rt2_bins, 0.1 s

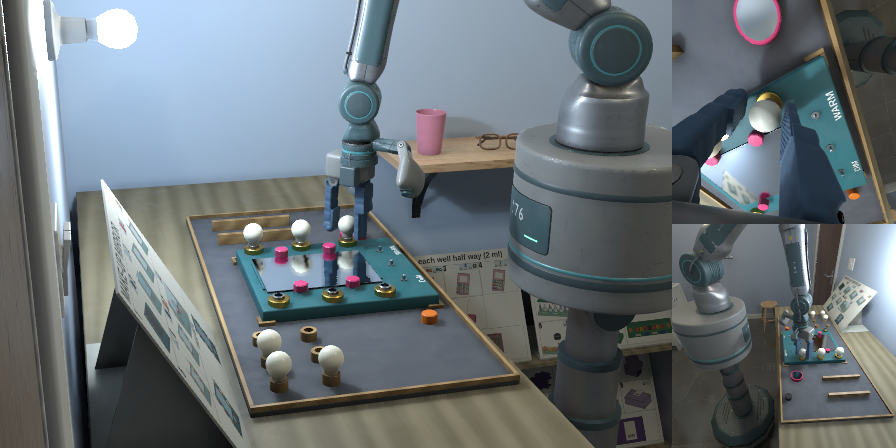R 427 -161 63, 0 0 -100, -68 73 0, 45. Base. Camera 948 1399 663, -28 -90 -34, -96 29 1

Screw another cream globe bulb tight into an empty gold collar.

0 129 127 128 128 128 129 168 128 128 128
